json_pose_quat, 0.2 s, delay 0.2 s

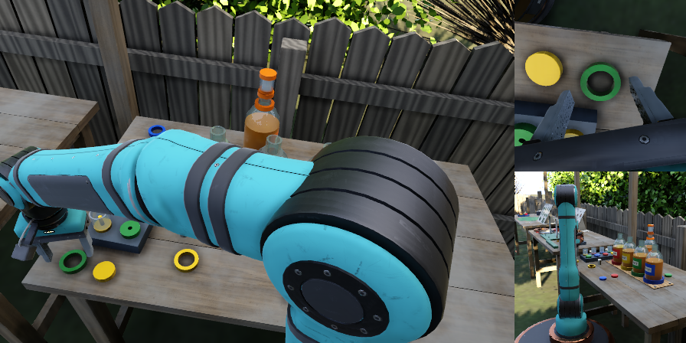R 426 434 42, 0 0 -100, -3 100 0, 69. Camera -23 169 691, 70 -19 -69, -18 -98 9
{"arm": {"position": [0.426, 0.434, 0.042], "rotation": [0.002, 0.014, -1.000, -0.001], "gripper": 0.069}}

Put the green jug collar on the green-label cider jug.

{"arm": {"position": [0.426, 0.435, 0.021], "rotation": [0.002, 0.015, -1.000, 0.000]}}
